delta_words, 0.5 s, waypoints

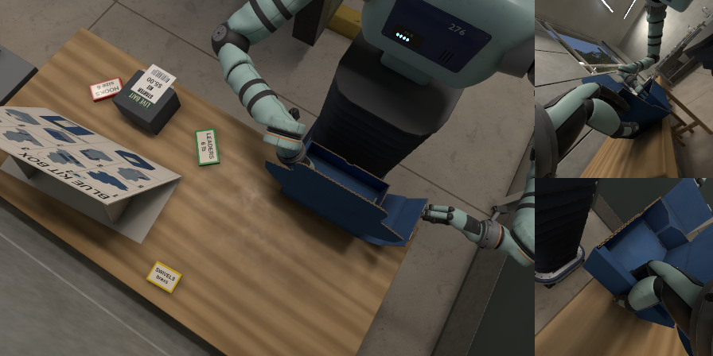R 101 855 291, -25 96 15, 81 29 -51, 4, tips 13 32 103, 18 49 104, 3 50 104. L 395 793 163, -66 72 22, 68 69 -23, 24, tips 13 -21 105, 18 -57 105, 4 -57 105. Base. Camera 1732, 4 95 30, 100 -4 0

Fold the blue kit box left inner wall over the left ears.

R left 1 down 6 tipaway 1 tipleft 1 close 4t502525487i499486494m500493498 L left 66 up 30 away 13 tipnear 1 cw 11 tipright 2 open 1t500500500i500500500m500500500 B500500500
